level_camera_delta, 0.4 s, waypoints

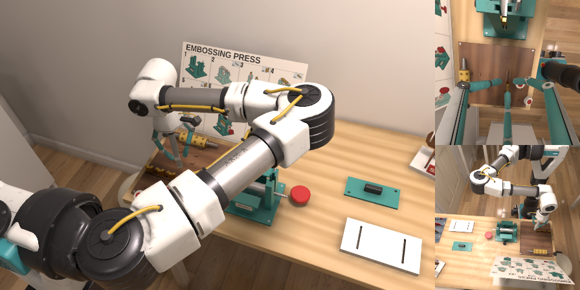R -187 817 674, 1 100 -1, -74 0 -67, 30, tips 0 -21 199, 19 11 199, -18 11 200. Base. Camera 936, -7 75 66, 100 9 0

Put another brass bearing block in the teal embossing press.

R459552510501451500499i500500500m500500500 B500500500
